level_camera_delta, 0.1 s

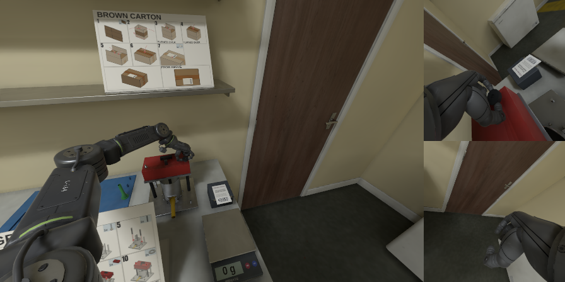R 453 280 157, 0 100 0, 50 0 87, 17, tips 14 19 90, 14 60 91, 5 37 63, -9 34 55, -18 33 50. L -136 473 582, 0 100 2, -96 1 -30, 13, tips 15 -22 90, 15 -57 92, 6 -38 52, -9 -36 47, -18 -35 42. Base. Head 30 31. Camera 714, 0 52 85, 100 0 0

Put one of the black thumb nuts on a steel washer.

R499500500500500500499t500500500i500500500m500500500r500500501l500500500 L501500499500534499498t500500500i500501499m500500500r500500500l500500500 E499500
